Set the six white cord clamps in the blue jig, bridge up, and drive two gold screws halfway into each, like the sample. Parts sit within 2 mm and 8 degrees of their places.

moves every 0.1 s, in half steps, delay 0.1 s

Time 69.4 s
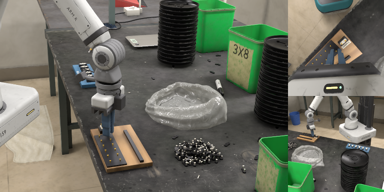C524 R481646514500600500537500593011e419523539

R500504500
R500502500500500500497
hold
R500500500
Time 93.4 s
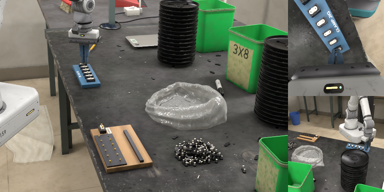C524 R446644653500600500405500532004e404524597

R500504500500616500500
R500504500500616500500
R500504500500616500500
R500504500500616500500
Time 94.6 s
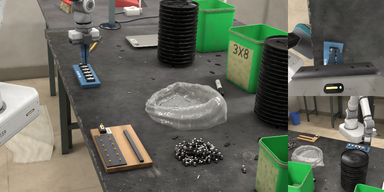C524 R446644653500600500595500530004e404524597

R500504500500614500500
R500504500500608500500
R500504500500570500500
R500504500500528500500
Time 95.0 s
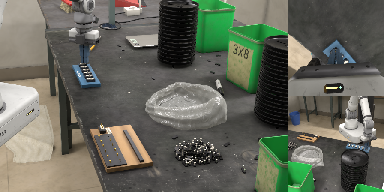C524 R446644653500600500592500462004e404524597

hold
hold
R500502500
R500502500500500500510
R500500500500500500506
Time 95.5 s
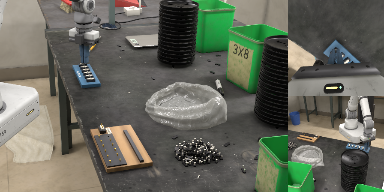C524 R446644653500600500592500460004e404524597

hold
hold
R500500500501494498500
R500498500500452500500
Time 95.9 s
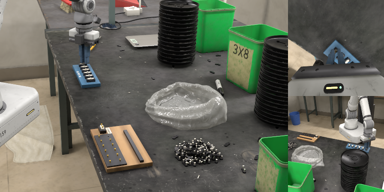C524 R446644653500600500592500461009e404524597

R500496500500406500500
R500498500500384500500
R500500500500380500500
R500500500499380502500
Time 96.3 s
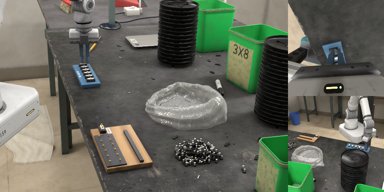C524 R446643653501600500593499536009e404524597

R500500500499380502500
R500500500502380501500
R500500500502378501500
R500498500500378500500
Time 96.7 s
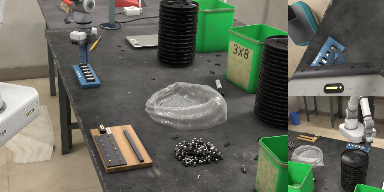C524 R446643653500600500532500595009e404524597

R500500500500380500500
R500500500499380502500
R500500500499380502500
R500500500500380500500
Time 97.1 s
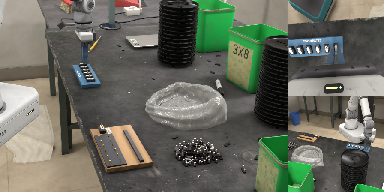C524 R446643653500600500447500585009e404524597

R498500499502380501500
R500500500500378500500
R500500500500378500500
R500498500500380500500
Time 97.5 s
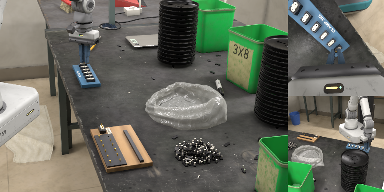C524 R446644653500600500401500513009e404524597

R500498500500380500500
R500500500500380500500
R500500500499380502500
R500500500499378502500
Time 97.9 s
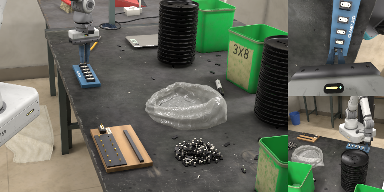C524 R446643653500600500427500432009e404524597

R500500500500378500500
R500500500502380501500
R500500500502380501500
R500502500500380500500
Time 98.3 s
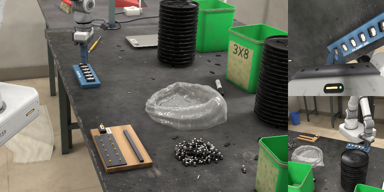C524 R446643653500600500506500400009e404524597

R500500500500386500500
R500500500500416500500
R500500500500452500491
R500500500500480500500
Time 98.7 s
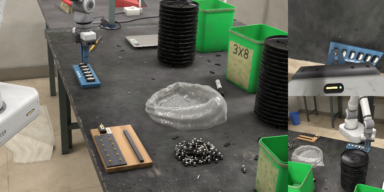C524 R446644653500600500563500422009e404524597

hold
hold
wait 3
R500502500
R500504500500508500500
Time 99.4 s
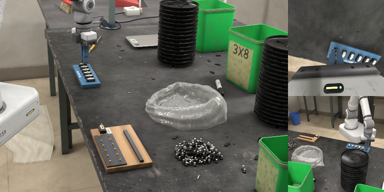C524 R446644653500600500565500424003e404524597

R500504500500546500500
R500504500500588500500
R500504500500610500500
R500504500500616500500
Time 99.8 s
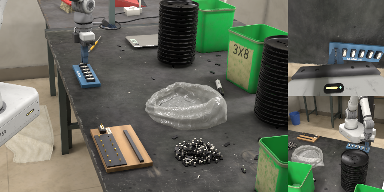C524 R446644653500600500528500404003e404524597

R500504500500616500500
R500504500500616500500
R500504500498616499500
R500504500498616499500
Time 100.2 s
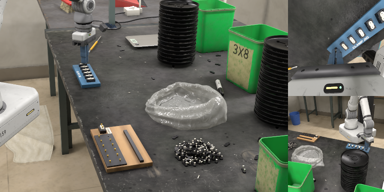C524 R446644653500600500448500415003e404524597

R500504500500616500500
R500504500500614500500
R500504500500614500500
R500504500500616500500
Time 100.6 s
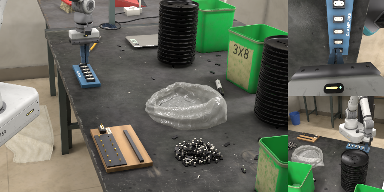C524 R446644653500600500402500481004e404524597

R500504500500616500500
R500504500500616500500
R500504500498616499500
R500504500498616499500
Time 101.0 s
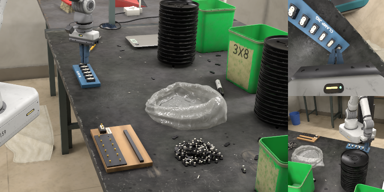C524 R446644653500600500420500560004e404524597

R500504500500616500500
R500504500501616498500
R500504500501616498500
R500504500500616500500
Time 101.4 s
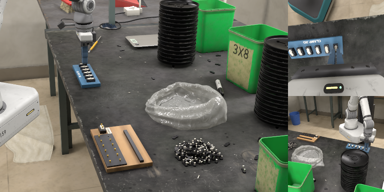C524 R446644653500600500491500600004e404524597

R500504500500616500500
R500504500500616500500
R500504500498616499500
R500504500500616500500
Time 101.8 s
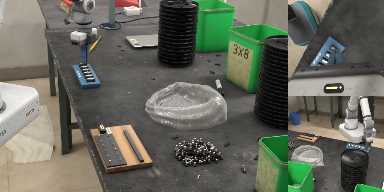C524 R446644653500600500568500573004e404524597

R500504500500616500500
R500504500501616498500
R500504500498614499500
R500504500498608499500
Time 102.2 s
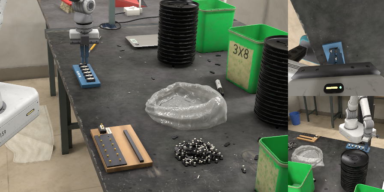C524 R446644653500600500600500499004e404524597

R500504500500570500500
hold
R500504500500506500500
hold
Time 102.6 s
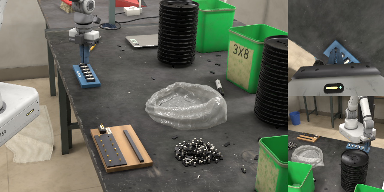C524 R446644653500600500592500460004e404524597

hold
R500502500
R500500500500500500510
R500500500500500500506
hold
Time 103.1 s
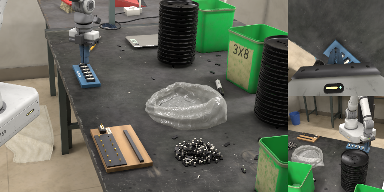C524 R446644653500600500591500459011e404524597

hold
R500500500500492500500
R500498500500452500500
R500496500500406500500
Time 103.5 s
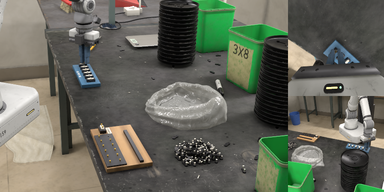C524 R446644653500600500594500465009e404524597

R499496502500384500500
R500498500500380500500
R500500500502380501500
R500500500502380501500
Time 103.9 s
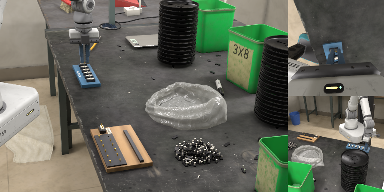C524 R446643653501600500589500545009e404524597

R500500500500378500500
R500500500500378500500
R500500500499380502500
R500500500499380502500
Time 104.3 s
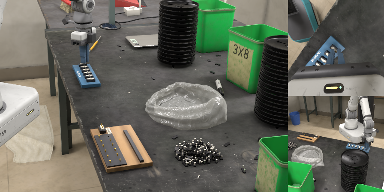C524 R446643653500600500521500598009e404524597

R500500500500380500500
R498500499500380500500
R498500499500378500500
R500500500500378500500
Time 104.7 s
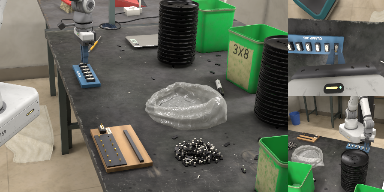C524 R446644653500600500438500579009e404524597

R500500500500380500500
R500500500499380502500
R500500500499378502500
R500500500500378500500
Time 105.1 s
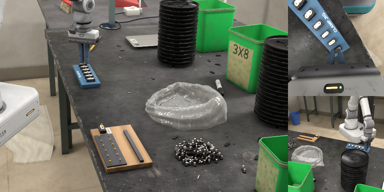C524 R446644653500600500400500502009e404524597

R500498500502380501500
R500498500500380500500
R501500498500380500500
R500500500500380500500
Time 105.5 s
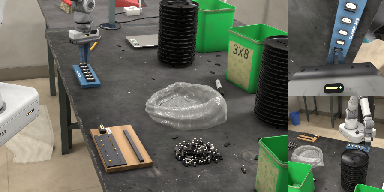C524 R446643653500600500435500424009e404524597

R500500500500380500500
R500502500500378500500
R500502500499378502500
R500500500499386502500
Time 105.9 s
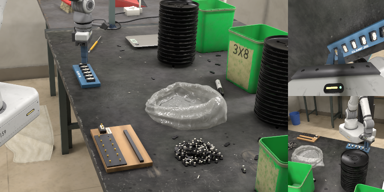C524 R446644653501600500518500402009e404524597

R500500500502418501500
R500500500502452501491
R500500500500480500500
hold
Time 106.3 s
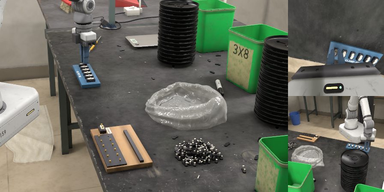C524 R446644653500600500565500424009e404524597

hold
R500498500500500500500
hold
hold
hold
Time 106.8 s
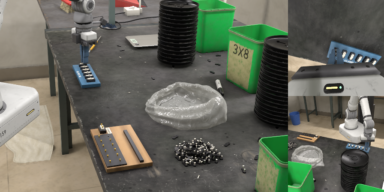C524 R446644653500600500565500424004e404524597

hold
R500502500
R500504500500508500500
R500504500500546500500
R500502500500588500500
R500502500500610500500
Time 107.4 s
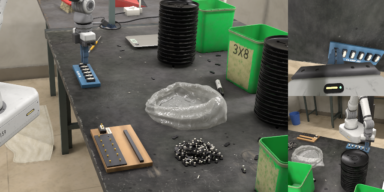C524 R446644653500600500538500408004e404524598

R500502500500616500500
R500502500501616498500
R500502500498616499500
R500502500498616499500
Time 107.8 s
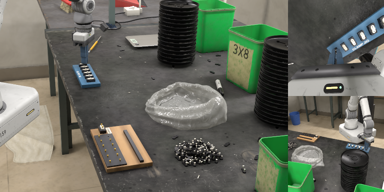C524 R446644653500600500457500410004e404524597

R500502500500614500500
R500502500501614498500
R500502500500616500500
R500502500500616500500
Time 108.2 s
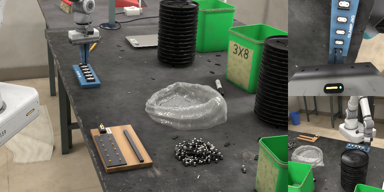C524 R446644653500600500404500472004e404524597

R502502501500614500500
R502502501500614500500
R502502501500614500500
R500502500501614498500
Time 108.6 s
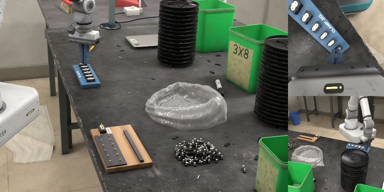C524 R446644653500600500414500552004e404524597

R500502500500614497500
R500502500500616500500
R500502500500616500500
R500502500500614500500
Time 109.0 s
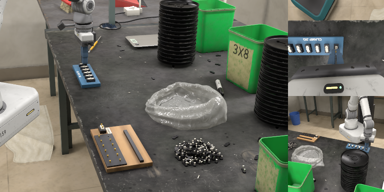C524 R446644653500600500481500598004e404524597

R500502500500614500500
R500502500500614500500
R500502500500614500500
R500502500500614500500
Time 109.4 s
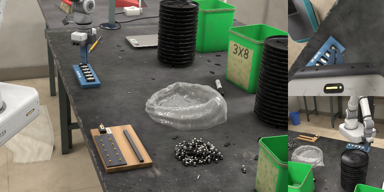C524 R446644653500600500560500580004e404524598

R500502500500614500500
R500502500498614499500
R500502500498614499500
R500502500500614500500
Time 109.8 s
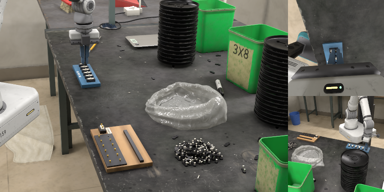C524 R446644653500600500600500510004e404524598

R500502500501608498500
R500502500501568498500
R500502500500526500500
hold
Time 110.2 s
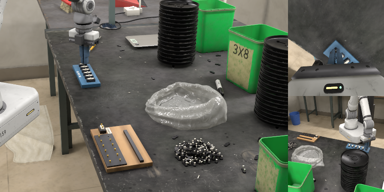C524 R446644653500600500591500459004e404524597

hold
R500502500500500500510
R500500500500500500508
hold
R500500500500498500500
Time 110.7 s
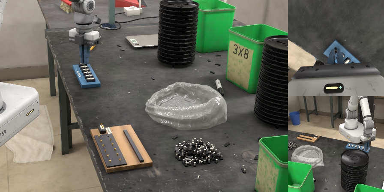C524 R446644653500600500591500459013e404524597

hold
hold
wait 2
R500486497500486500500
R501472493500474500500
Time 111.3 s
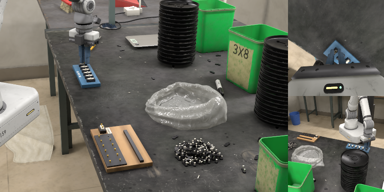C524 R446644653500600500592500460012e404524597

R506462469500468500500
R513464444500468500500
R518466415500468500500
R521472395500468500500
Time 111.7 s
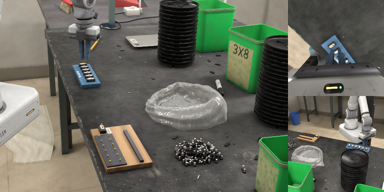C524 R448637645500600500598500482012e401519588

R523478379500470500500
R527482371500470500500
R527486367499468502500
R527488367497468500500
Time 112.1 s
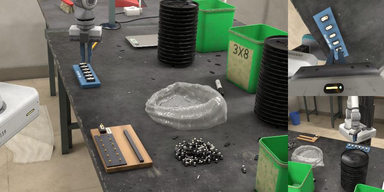C524 R453632619500600501600500505012e396514573

R526492366498468499500
R527494364498468499500
R529498365498468499500
R529500365497468500500
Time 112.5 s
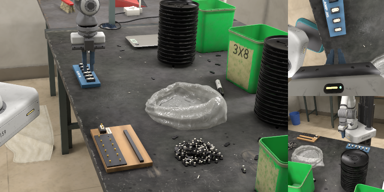C524 R459630591500600501596499528012e392512563

R529502365497468500500
R529502365500468500500
R529506365500468500500
R529508365498470499500
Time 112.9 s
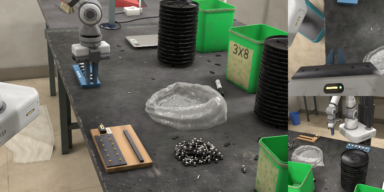C524 R464631562500600501587499550012e394512557

R529510368497470500500
R529512371497468500500
R526516381498468499500
R524518394498468499500
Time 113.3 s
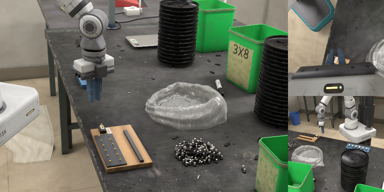C524 R470633535500600501573499569012e402515550

R520520409498468499500
R517522422497468500500
R514524440497468500500
R510524457498470499500
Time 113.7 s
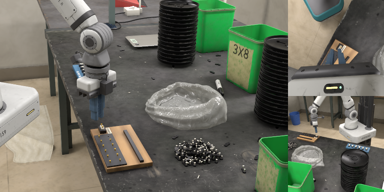C524 R473637517500600500555500584012e410518542

R507522475498476499500
R503518487500484500500
R501510496500492500500
hold
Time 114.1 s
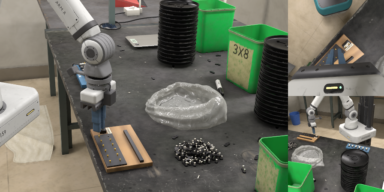C524 R475642512500600500541500591012e413520539

hold
hold
hold
R500506500
R500514500
